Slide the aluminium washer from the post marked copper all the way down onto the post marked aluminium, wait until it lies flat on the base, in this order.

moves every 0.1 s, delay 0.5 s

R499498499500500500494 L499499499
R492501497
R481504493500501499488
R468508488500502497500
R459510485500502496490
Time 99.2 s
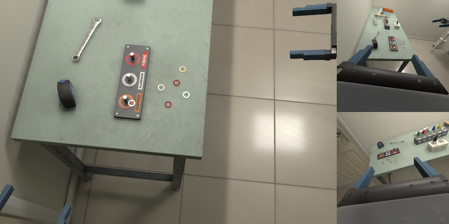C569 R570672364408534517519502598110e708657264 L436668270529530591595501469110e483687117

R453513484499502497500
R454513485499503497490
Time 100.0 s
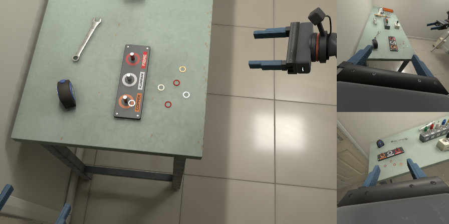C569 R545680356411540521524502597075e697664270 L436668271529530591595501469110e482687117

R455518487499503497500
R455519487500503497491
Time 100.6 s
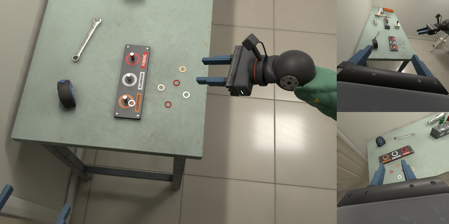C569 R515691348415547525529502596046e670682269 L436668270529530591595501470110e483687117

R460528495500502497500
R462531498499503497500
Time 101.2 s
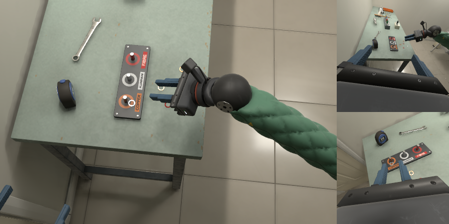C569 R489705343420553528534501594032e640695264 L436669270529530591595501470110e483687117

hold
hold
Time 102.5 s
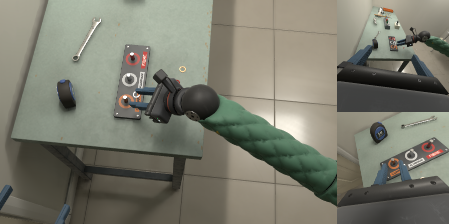C569 R475718343424557531537500593032e624699261 L436669270529530591595501469110e483687117

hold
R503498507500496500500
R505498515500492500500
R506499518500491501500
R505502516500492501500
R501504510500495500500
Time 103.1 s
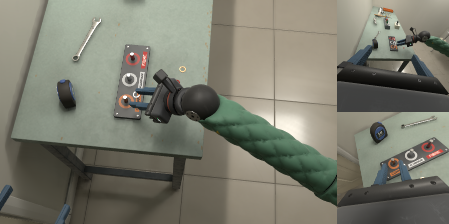C569 R475718343424557531537500593032e624699261 L436669270529530591595501469110e483687117

R496506503
R493511501
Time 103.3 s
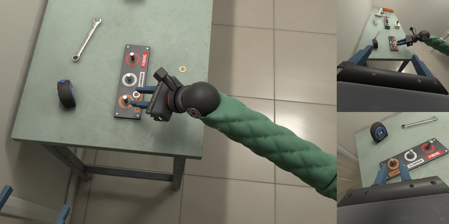C569 R475718345423557528534499594032e625698263 L436668270529530591595501470110e483687117

R493516501
R496516500
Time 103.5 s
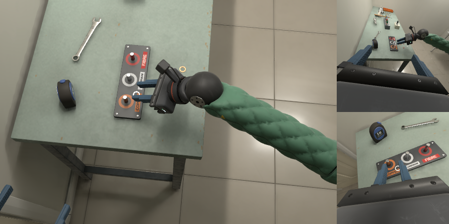C569 R476719348421557524529500596032e628694271 L436669270529530591595501470110e483687117

R498512500500500500495
R500507500
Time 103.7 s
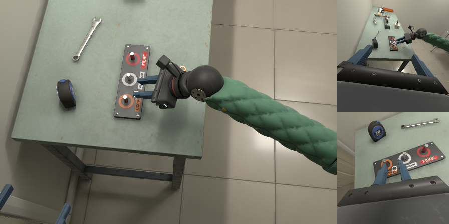C569 R476720351420557521525500597032e629692275 L436669271529530591595501470110e483687117

R501503499
hold
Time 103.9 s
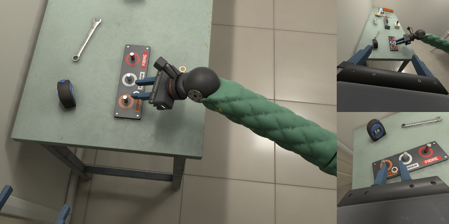C569 R474723351420557521525500597032e627692276 L436669270529530591595501470110e483687116

hold
R501499500500500500493
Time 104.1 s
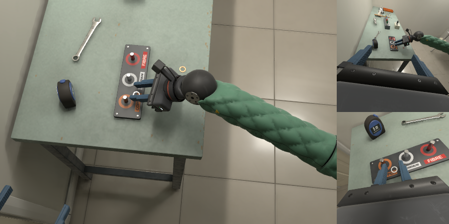C569 R473726351420557521525500597032e625693275 L436669270529530591595501470110e483687117

hold
R501499500
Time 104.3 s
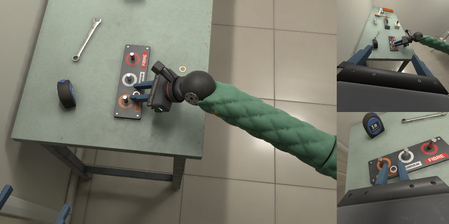C569 R473728351420557521525500597027e625693275 L436669270529530591595501469110e483687117

R501499499500500500496
hold
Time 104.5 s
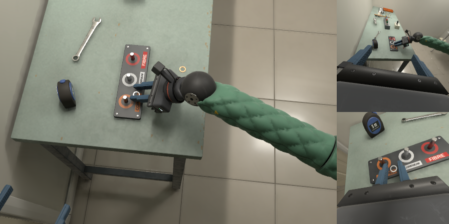C569 R473729351420557521525500597026e625693275 L436668270529530591595501469110e483687117

R501499499500500500496
hold
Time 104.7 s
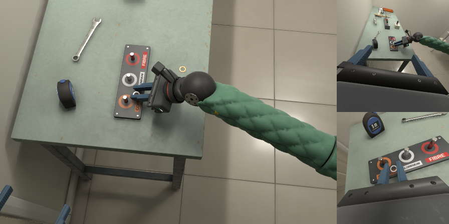C569 R473729351420557521525500597020e625693275 L436668270529530591595501470110e483687117

hold
R501496500
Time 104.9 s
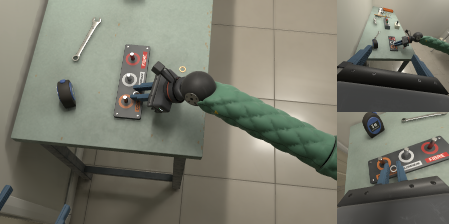C569 R473728351420557520525500597019e625693275 L436669270529530591595501469110e483687117

R502491499
R502486499
R501483499
R500481500
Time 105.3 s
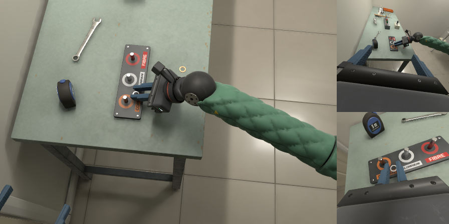C569 R473729351420557521525500597019e625693275 L436669270529530591595501469110e483687117

R500482500
R499486502
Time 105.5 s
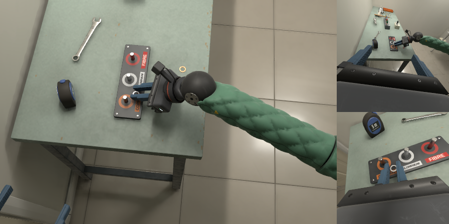C569 R473728351420557520525500597019e625693275 L436669270529530591595501469110e483687117

R498490507
R495494513
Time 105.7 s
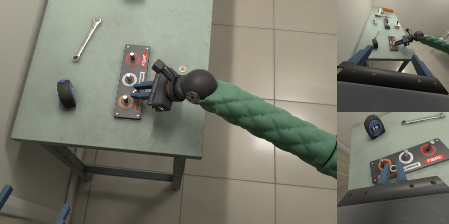C569 R473726351420557520525500597019e626692275 L436669270529530591595501469110e483687117

R493496518
R492498519
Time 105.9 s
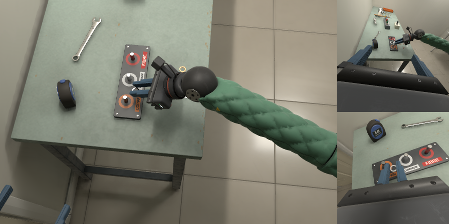C569 R473721351420557521525500597019e626692276 L436668270529530591595501469110e483687117

R493500518
R495502514
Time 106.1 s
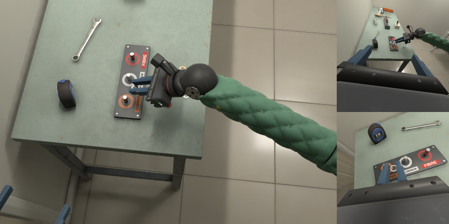C569 R473719352420557520525500597019e625692277 L436668270529530591595501470110e483687117

R497503509
R499502505
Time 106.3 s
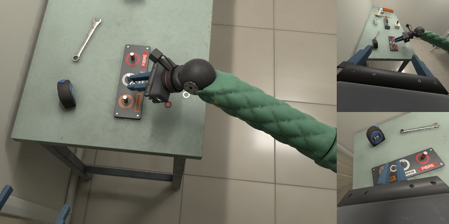C569 R471718355420557520525500597019e624691279 L436668270529530591595501470110e483687117

hold
hold
